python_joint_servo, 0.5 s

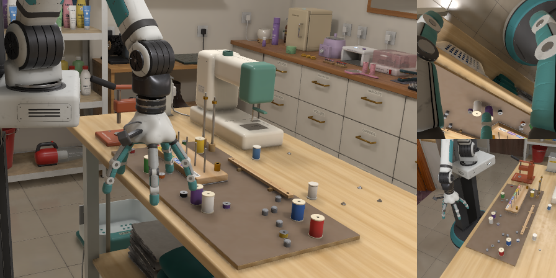R joints 57 20 120 0 40 -147, 306 -376 970, 0 0 -100, 0 100 0, 158, tips 0 -90 147, 85 -28 147, 53 73 147, -53 73 147, -85 -28 147. Torso joints 720. Camera 179 -1447 1410, 21 93 -31, 98 -21 5
arm.servo_j([0.993, 0.352, 2.089, -0.001, 0.702, -2.563])
arm.gripper.move(0.158)
arm.move_thumb(0.000, -0.090, 0.147)
arm.move_index(0.085, -0.028, 0.147)
arm.move_middle(0.053, 0.073, 0.147)
arm.move_ring(-0.053, 0.073, 0.147)
arm.move_little(-0.085, -0.028, 0.147)
torso.move(0.720)

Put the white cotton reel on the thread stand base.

arm.servo_j([0.991, 0.340, 2.086, 0.000, 0.716, -2.562])
torso.move(0.668)
